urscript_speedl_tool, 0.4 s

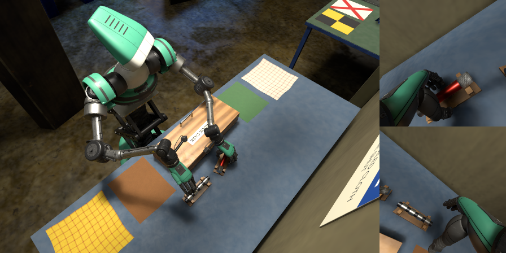R -1 1063 432, 1 100 0, 73 -1 -69, 96, tips 15 -12 123, 21 106 124, 4 106 125, -13 107 122, -28 104 102. L 219 1222 624, 0 100 -1, -90 0 44, 58, tips 15 -10 124, 21 -83 126, 4 -83 125, -12 -84 122, -27 -85 109. Base. Camera 2069, 2 82 57, 100 -2 0

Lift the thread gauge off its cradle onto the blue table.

speedl(in_tool([0.000, 0.000, 0.000, 0.00, 0.00, 0.00]), a=5) # right
rq_move(0) # right
set_thumb([0.000, 0.000, 0.000]) # right
set_index([0.000, 0.000, 0.000]) # right
set_middle([0.000, 0.000, 0.000]) # right
set_ring([0.000, 0.000, 0.000]) # right
set_little([0.000, 0.000, 0.000]) # right
speedl(in_tool([0.001, 0.000, 0.003, 0.00, 0.00, 0.00]), a=5) # left
rq_move(128) # left
set_thumb([0.000, -0.016, 0.000]) # left
set_index([0.000, 0.013, 0.000]) # left
set_middle([0.000, 0.012, 0.000]) # left
set_ring([0.000, 0.013, 0.000]) # left
set_little([0.000, 0.013, 0.000]) # left
set_base([0.000, 0.000, 0.000])
